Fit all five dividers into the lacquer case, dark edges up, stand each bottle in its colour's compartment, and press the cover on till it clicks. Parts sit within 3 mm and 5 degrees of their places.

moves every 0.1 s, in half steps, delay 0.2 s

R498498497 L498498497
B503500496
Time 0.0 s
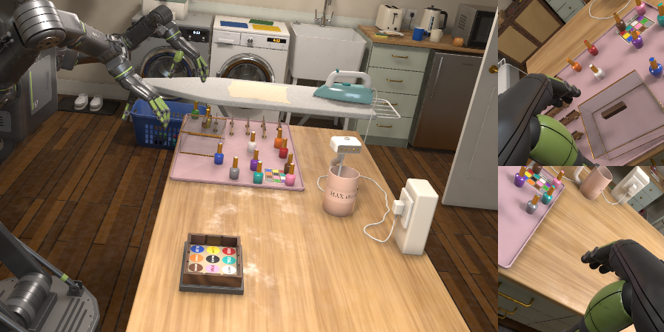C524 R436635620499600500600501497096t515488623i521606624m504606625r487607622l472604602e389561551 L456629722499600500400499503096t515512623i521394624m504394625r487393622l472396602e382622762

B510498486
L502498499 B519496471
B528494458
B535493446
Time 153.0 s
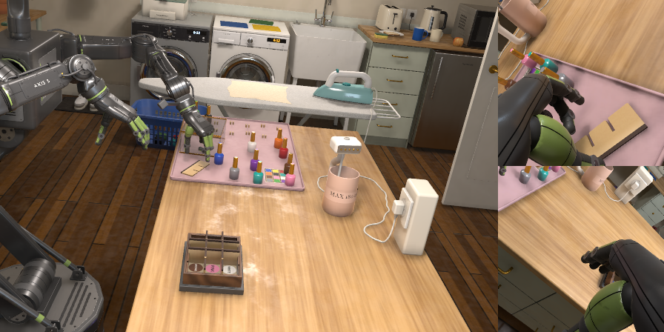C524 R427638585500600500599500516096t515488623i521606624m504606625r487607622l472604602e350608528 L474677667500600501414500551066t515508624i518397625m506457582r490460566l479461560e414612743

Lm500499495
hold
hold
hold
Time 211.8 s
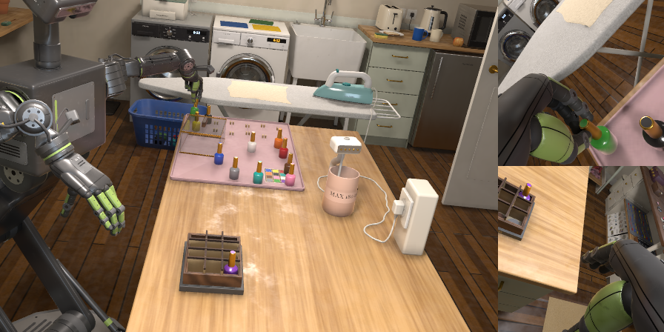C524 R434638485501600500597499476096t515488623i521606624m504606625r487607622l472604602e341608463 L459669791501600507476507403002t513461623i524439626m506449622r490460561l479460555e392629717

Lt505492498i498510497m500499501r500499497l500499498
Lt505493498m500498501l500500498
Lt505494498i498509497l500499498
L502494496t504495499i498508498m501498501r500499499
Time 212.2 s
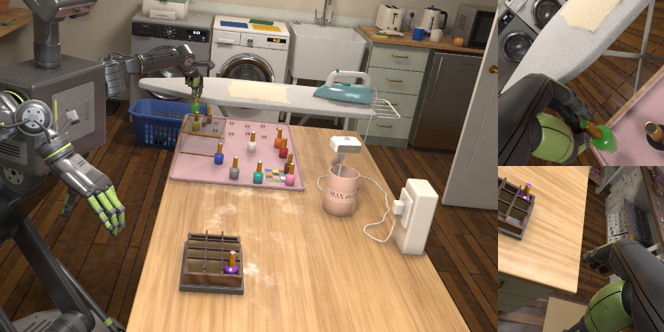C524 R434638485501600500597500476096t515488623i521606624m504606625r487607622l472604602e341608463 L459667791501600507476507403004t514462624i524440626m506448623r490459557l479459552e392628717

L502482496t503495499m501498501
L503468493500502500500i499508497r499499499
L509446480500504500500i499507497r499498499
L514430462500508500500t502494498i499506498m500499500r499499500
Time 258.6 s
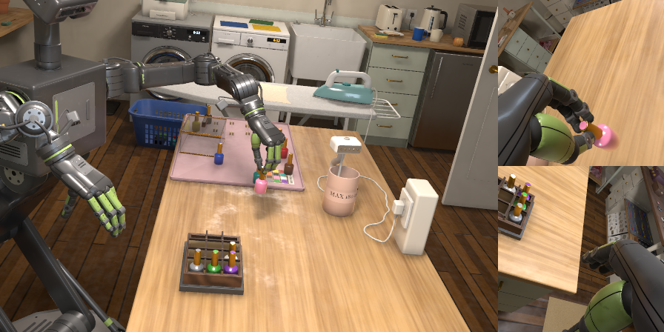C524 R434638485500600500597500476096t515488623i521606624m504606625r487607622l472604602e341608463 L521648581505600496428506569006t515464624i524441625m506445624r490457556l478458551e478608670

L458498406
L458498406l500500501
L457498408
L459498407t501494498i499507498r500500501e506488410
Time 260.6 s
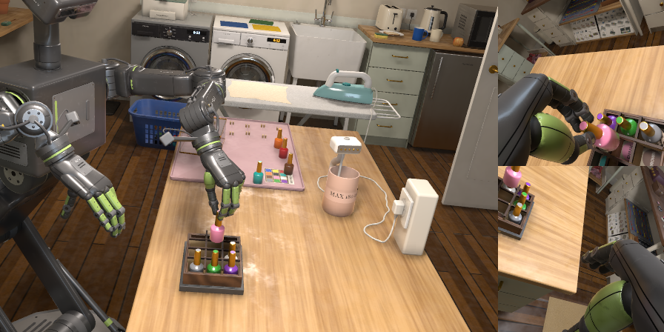C524 R434639484500600500597500476096t515488623i521606624m504606625r487607622l472604602e341608463 L497649522505600495428507569007t516464624i524441626m506444624r490457557l478458551e481604619

hold
L499510506
L497524507497500499500
L497540509
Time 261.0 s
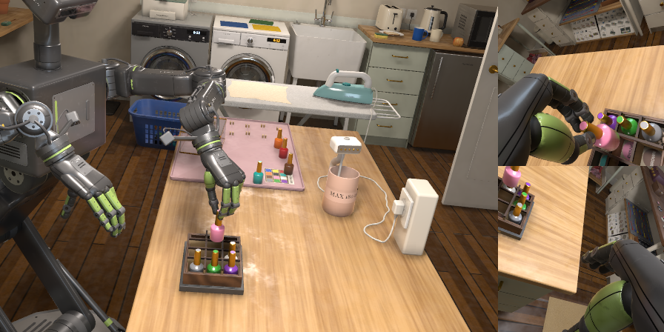C524 R434638484500600500597500476096t515488623i521606624m504606625r487607622l472604602e341608463 L497650523505600495428507569007t516464624i524441626m506444624r490457557l478458551e481604620

L498548511496500498500t501492498i498508497m500501500r500499499
L498548508
L498540504l501500499
L499538503t502492498
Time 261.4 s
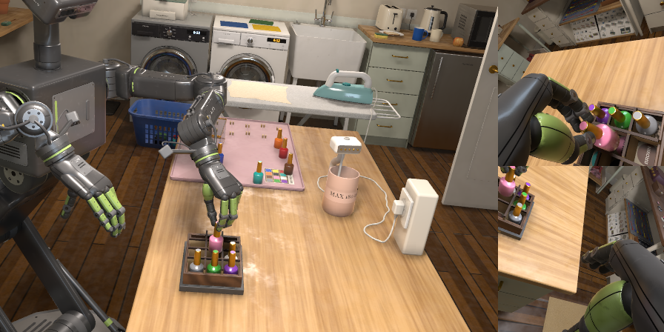C524 R434638485500600500597500476096t515488623i521606624m504606625r487607622l472604602e341608463 L497660524506600493428509569006t515464624i524441626m506445624r490457556l478458551e482610622

L499542503t502494498i499506498m500499500
L499536503i499505498r500501501l500500501e500514496
L499528503l500501501
L499512503l500501502
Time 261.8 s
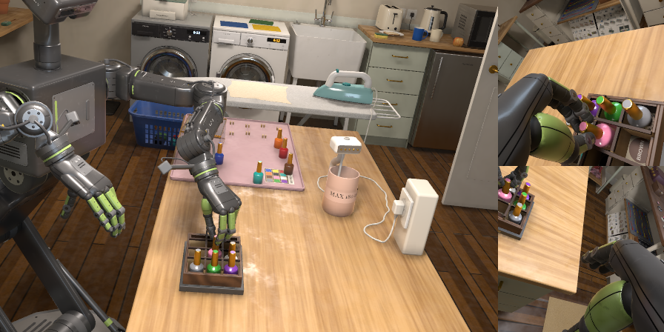C524 R434639484500600500597500476096t515488623i521606624m504606625r487607622l472604602e341608463 L497670524506600493428509569007t516464624i524441625m506444624r490457556l478458551e482615621

Lt502493498i498507498m500501500l501500501
Lt502489497i498509497m500503499l501500500
Lt502487496i498511497m500504499r500499499
Lt502490497i499508498l500500499
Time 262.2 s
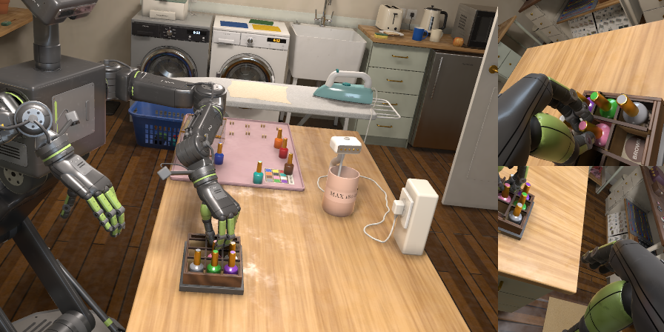C524 R434638485500600500597500476096t515488623i521606624m504606625r487607622l472604602e341608462 L497671524506600493428509569006t516463624i524440625m506444624r490458557l479459552e482616621

Lt501497499i499503499m500501500r500500499l499500500
Lt500502500i500499500m500498500r500501501l500500501
Lt500504500i499496500m500496500r500501501l500500501
Lt500505500i500495500m500494500
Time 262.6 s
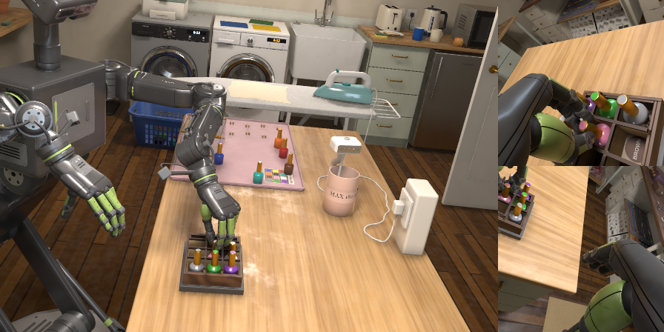C524 R434638485500600500597500476096t515488623i521606624m504606625r487607622l472604602e341608462 L497671524506600493428509569007t516464624i524440626m506444625r490457557l478459552e482616621

hold
hold
Lm500497500r500500502l500500502
Lt500501500l501502505
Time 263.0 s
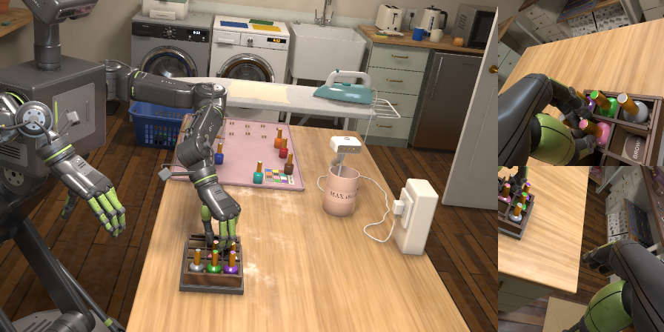C524 R434639485500600500597500476096t515488623i521606624m504606625r487607622l472604602e341608462 L497671524506600493428509569017t516469624i524435626m506439625r490458557l478459552e482616621

L498484501i500501499r500502506
L500470504t499504501i500498500m500496501l500500503
L502460518r499500504l500500502
L505458537500502500500t500503500r500500502l500500502
L512468566500504500500r500500502
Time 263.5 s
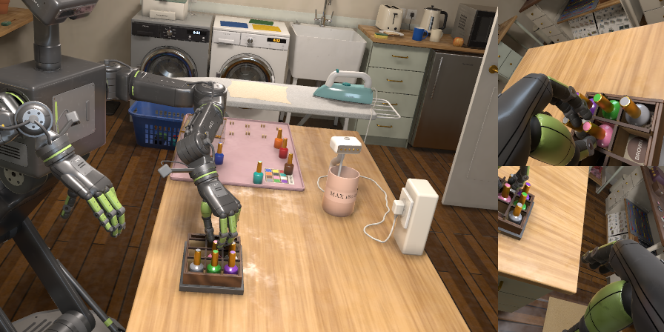C524 R434639484500600500597500476096t515488623i521606624m504606625r487607622l472604602e341608463 L497667524506600493428509569021t515471624i524435625m506435625r490460563l478460557e482613623

L519482592501506502500e510486589
L522494605501506502500e505492604
L522498605500506500500r500500501e498502604
L521498603500506500500e490502599
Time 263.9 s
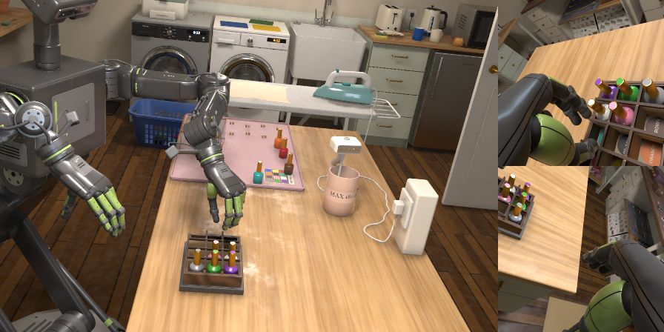C524 R434638485500600500597500476096t515488623i521606624m504606625r487607622l472604602e341608463 L501662543506600493431509572025t515473624i524433626m506433625r490460565l478460559e484610642

L520498601501506502500e483500599
L521498603501506502500e476498599
L522498605501506502500
L522498605501506502500
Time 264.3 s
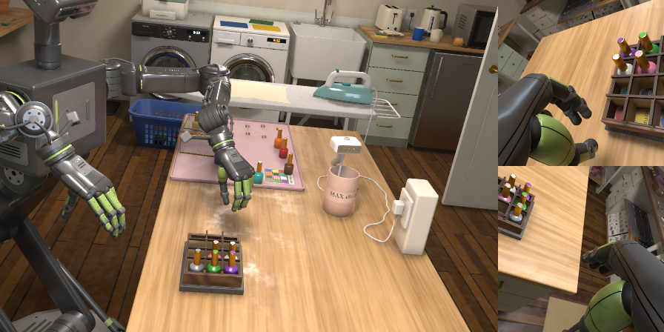C524 R434638484501600500597500476096t515488623i521606624m504606625r487607622l472604602e341608463 L506662566505600493434509575025t515473624i524433626m506433625r490460566l478460559e480611664

L524498604500506500500
L524498604500506500500
L522498605503506501500
L521498603503506501500
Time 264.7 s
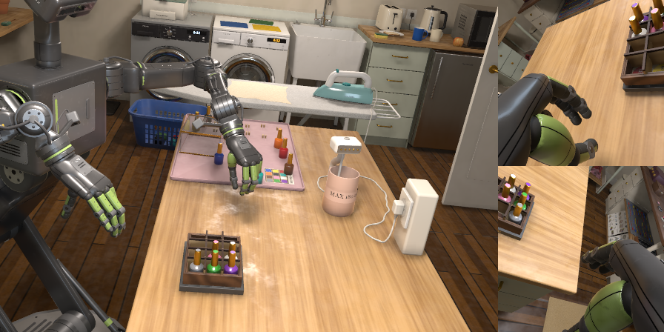C524 R434639485500600500597500476096t515488623i521606624m504606625r487607622l472604602e341608463 L511662586505600493437508577025t515473624i524433626m506433625r490460566l478460559e471612684

L521498603500506500500
L522498605500506500500
L521498603502506499500
L523498602502506499500
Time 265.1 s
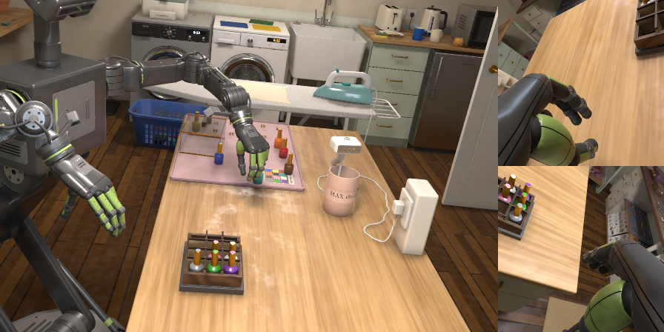C524 R434638485500600500597500476096t515488623i521606624m504606625r487607622l472604602e341608463 L516662612504600493441508581025t515473624i524433626m506433625r490460566l478460559e459613698

L523498602501506502500
L524500604501506502500
L523504602502506499500
L519508592502506499500
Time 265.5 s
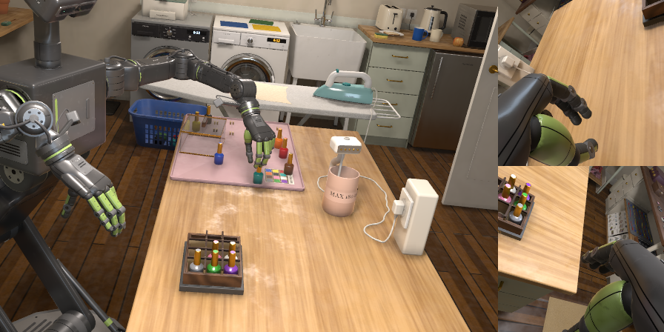C524 R434638485500600500597500476096t515488623i521606624m504606625r487607622l472604602e341608463 L521662634503600494445507583025t515473624i524433626m506433625r490460566l478460559e450614706

L516512580502506499500
L511516555
L507516529
L500510512
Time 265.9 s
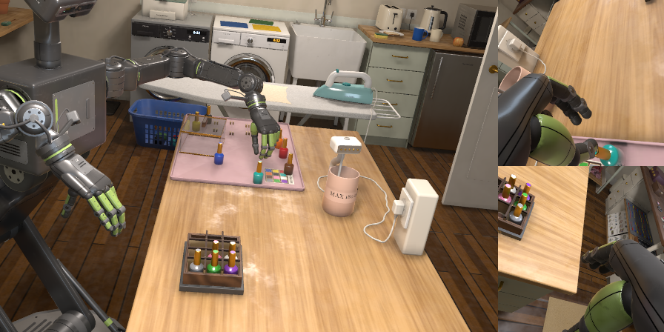C524 R434638485500600500597500476096t515488623i521606624m504606625r487607622l472604602e341608463 L525664651504600494448507585025t515473624i524433626m506433625r490460566l478460559e445614708

hold
hold
hold
hold
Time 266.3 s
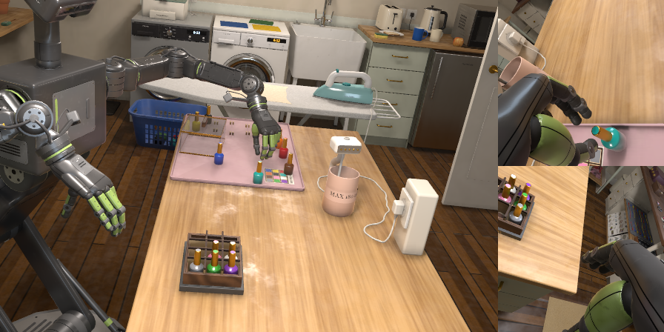C524 R434638485500600500597500476096t515488623i521606624m504606625r487607622l472604602e341608463 L525666653504600494448507585025t515473624i524433626m506433625r490460566l478460559e445614708

hold
L500498496
hold
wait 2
L501504497
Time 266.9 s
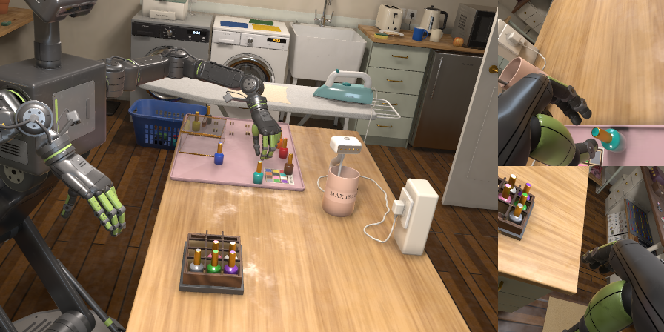C524 R434638485500600500597500476096t515488623i521606624m504606625r487607622l472604602e341608463 L525666653504600494448507585025t515473624i524433626m506433625r490460566l478460559e445614708

L500512496500502500500
L500522496
L500528496i500502500m500501500
L499526498t500495499i499504499m500503499r500500499
L498518501t500498500i500502500m500502500r499500500
